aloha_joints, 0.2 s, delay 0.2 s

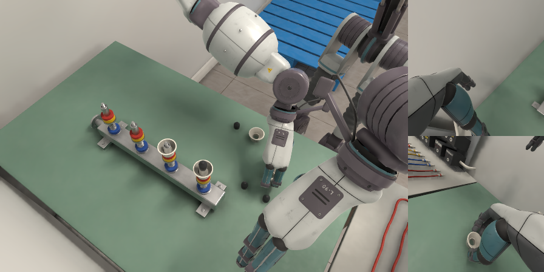R joints 93 26 -114 120 24 -64 86, 513 94 37, 0 -1 -100, 86 50 0, 45, tips 21 25 153, 34 90 155, 9 91 154. L joints 66 43 -34 112 43 -95 39, 730 242 323, 0 0 -100, -100 0 0, 119, tips 21 13 152, 30 -130 154, 6 -130 154. Torso joints 522. Base. Camera 900 271 794, -35 -43 -83, -77 64 -2
[1.154, 0.753, -0.590, 1.950, 0.743, -1.656, 0.684, 1.00, 0.021, 0.013, 0.152, 0.030, -0.130, 0.154, 0.006, -0.130, 0.154, 1.620, 0.459, -1.982, 2.090, 0.419, -1.117, 1.493, 0.38, 0.021, 0.025, 0.153, 0.034, 0.090, 0.155, 0.009, 0.091, 0.154, 0.522, 0.000, 0.000, 0.000]

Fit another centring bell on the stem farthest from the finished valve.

[1.152, 0.753, -0.590, 1.949, 0.743, -1.655, 0.684, 1.00, 0.021, 0.013, 0.152, 0.030, -0.130, 0.154, 0.006, -0.130, 0.154, 1.614, 0.459, -1.982, 2.084, 0.415, -1.114, 1.491, 0.35, 0.021, 0.025, 0.153, 0.034, 0.088, 0.155, 0.009, 0.086, 0.155, 0.523, 0.000, 0.000, 0.000]
